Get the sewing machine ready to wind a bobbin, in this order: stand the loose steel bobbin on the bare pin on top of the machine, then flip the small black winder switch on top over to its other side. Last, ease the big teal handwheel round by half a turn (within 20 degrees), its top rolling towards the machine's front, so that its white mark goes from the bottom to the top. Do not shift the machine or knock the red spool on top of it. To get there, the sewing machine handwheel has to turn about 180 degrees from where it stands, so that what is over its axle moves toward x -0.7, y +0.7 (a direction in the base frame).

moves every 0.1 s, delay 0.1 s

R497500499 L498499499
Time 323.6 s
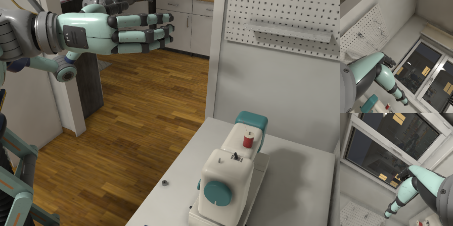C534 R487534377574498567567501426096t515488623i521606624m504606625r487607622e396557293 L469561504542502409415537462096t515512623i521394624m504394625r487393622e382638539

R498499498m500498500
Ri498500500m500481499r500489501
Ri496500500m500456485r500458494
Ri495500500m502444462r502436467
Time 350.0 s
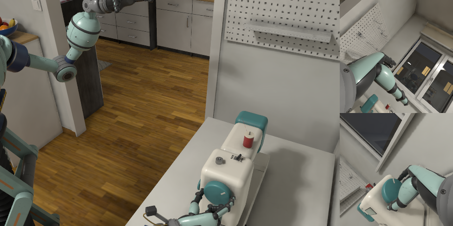C534 R532660388548501588584472454050t515504625i515593625m507545563r490543555e409656331 L469561504542502409415537462096t515512623i521394624m504394625r487393622e381638539

R497498500486500473500e532484508
R496497500486500475500e532485512
R496497500489499479500e530486514
R496497500492499485500e526488514
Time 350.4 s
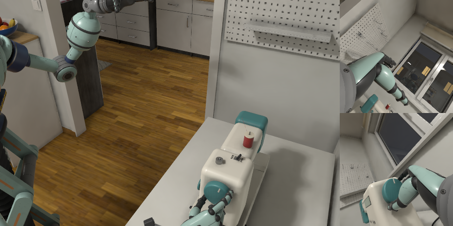C534 R532660388548500588564431465050t513504625i514593625m507545563r490543555e420650332 L469561504542502409415537462096t515512623i521394624m504394625r487393622e381638539

R496497500495500491500t504513500e521491513
R496496500497500496500
hold
R496497500
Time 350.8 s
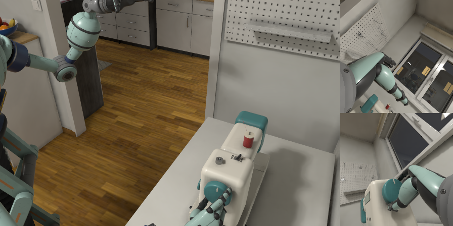C534 R532660388548500587557424469050t513503625i514592625m507545563r490543555e423648332 L469561504542502409415537462096t515512623i521394624m504394625r487393622e381638539

hold
Rt503510501i501488501
Rt500502500i500497500
Rt500499500i500501500
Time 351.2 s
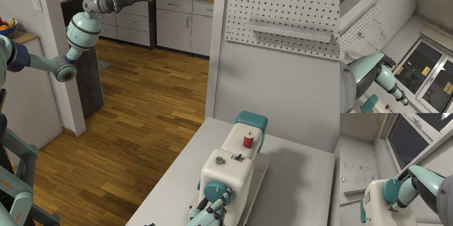C534 R532660388548500587557424469051t513503625i514592625m507545563r490543555e423648332 L469561504542502409415537462096t515512623i521394624m504394625r487393622e381638539

hold
Rt501499500i501501500
Ri500501500
R498499499t501497500i500504500
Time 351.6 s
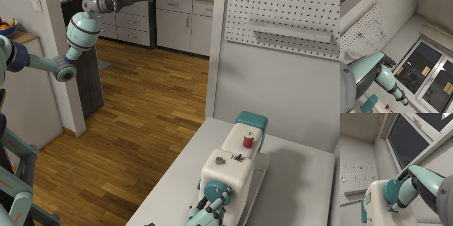C534 R532659389548500588558424469054t513501624i514594625m507545563r490543555e423648332 L469561504542502409415537462096t515512623i521394624m504394625r487393622e381638539

Rt500496500
Rt500496500m500500502r500499502
Rt501498500i501500500m500499506r500499505
R496498497t502497500i501501500m500498507r500499505
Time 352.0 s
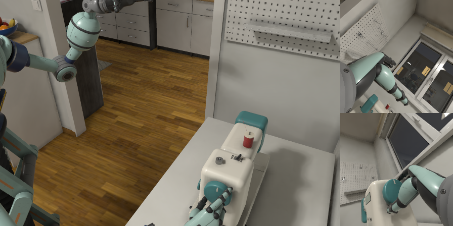C534 R532659388548500588558425469059t513497624i514598625m507544565r490542557e423648331 L469561504542502409415537462096t515512623i521394624m504394625r487393622e381638539

R491498487t502494500i501505500m500499507r500499505
R485496477t501492499i500508499m500500506r500499505e501492489
R479489470r500499505e494489478
R474482469t500497499r500499504e487488473
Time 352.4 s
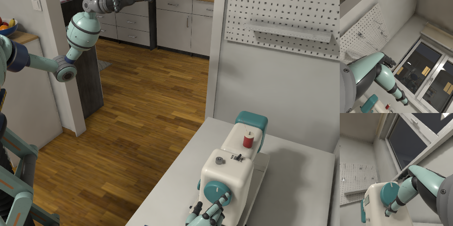C534 R528659382548501588558425469069t515490624i515605624m507543573r490541563e421646326 L469561504542502409415537462096t515512623i521394624m504394625r487393622e381638539

R473477472
R475474477501500499500
R480479483
R487486489
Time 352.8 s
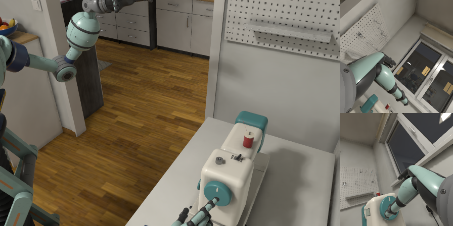C534 R517649370548500588558425468071t515488623i515604624m507544574r490540566e409637309 L469561504542502409415537462096t515512623i521394624m504394625r487393622e381638539

R493493494
hold
R498499500
hold
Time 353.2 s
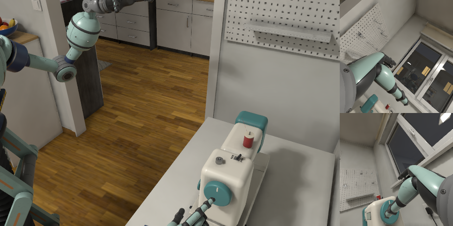C534 R516647369548500588558425468071t515488623i515604624m507544574r490540566e408636307 L469561504542502409415537462096t515512623i521394624m504394625r487393622e381638539

hold
hold
R497499499
R496499499
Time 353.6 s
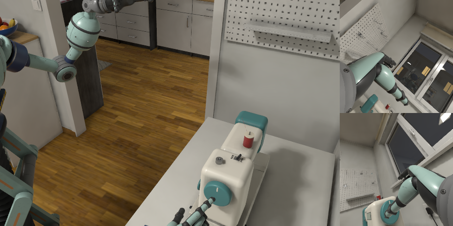C534 R516647369548500588558425468071t515488623i515604624m507544574r490540566e408636307 L469561504542502409415537462096t515512623i521394624m504394625r487393622e381638539

hold
hold
R498499499
hold
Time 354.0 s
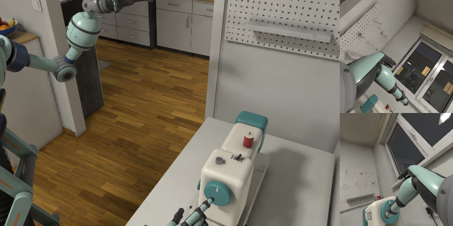C534 R515647369548500588558425468071t515488623i515604624m507544574r490540566e408636307 L469561504542502409415537462096t515512623i521394624m504394625r487393622e381638539

hold
hold
hold
hold
